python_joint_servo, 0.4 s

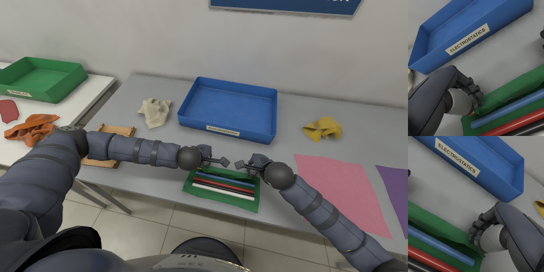R joints 17 34 -47 121 10 -80 60, 442 -117 33, -3 12 -99, 100 -4 -4, 0, tips 15 41 124, 21 55 126, 4 53 125, -12 54 122, -28 56 109. L joints 58 35 -96 116 21 -72 93, 448 57 31, -5 -12 -99, -100 4 4, 0, tips 15 -41 125, 21 -55 126, 4 -52 125, -13 -53 121, -28 -55 109. Torso joints 787. Base. Head 10 52. Camera 124 13 641, 60 11 -79, 17 -98 0
right.servo_j([0.290, 0.595, -0.821, 2.106, 0.173, -1.391, 1.050])
right.gripper.move(0.000)
right.move_thumb(0.015, 0.041, 0.124)
right.move_index(0.021, 0.055, 0.126)
right.move_middle(0.004, 0.053, 0.125)
right.move_ring(-0.012, 0.054, 0.122)
right.move_little(-0.028, 0.056, 0.109)
left.servo_j([1.019, 0.617, -1.667, 2.020, 0.366, -1.265, 1.620])
left.gripper.move(0.000)
left.move_thumb(0.015, -0.041, 0.125)
left.move_index(0.021, -0.055, 0.126)
left.move_middle(0.004, -0.052, 0.125)
left.move_ring(-0.013, -0.053, 0.121)
left.move_little(-0.028, -0.055, 0.109)
torso.move(0.787)
base.move(0.000, 0.000, 0.000)
head.move(0.175, 0.909)

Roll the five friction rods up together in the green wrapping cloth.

right.servo_j([0.264, 0.608, -0.825, 2.139, 0.137, -1.384, 1.066])
right.gripper.move(0.018)
right.move_thumb(0.015, 0.028, 0.124)
right.move_index(0.021, 0.065, 0.125)
right.move_middle(0.004, 0.065, 0.125)
right.move_ring(-0.012, 0.066, 0.122)
right.move_little(-0.027, 0.068, 0.109)
left.servo_j([1.000, 0.625, -1.676, 2.049, 0.303, -1.280, 1.646])
left.gripper.move(0.018)
left.move_thumb(0.015, -0.028, 0.125)
left.move_index(0.021, -0.065, 0.126)
left.move_middle(0.004, -0.065, 0.126)
left.move_ring(-0.013, -0.065, 0.121)
left.move_little(-0.028, -0.067, 0.109)
head.move(0.177, 0.909)
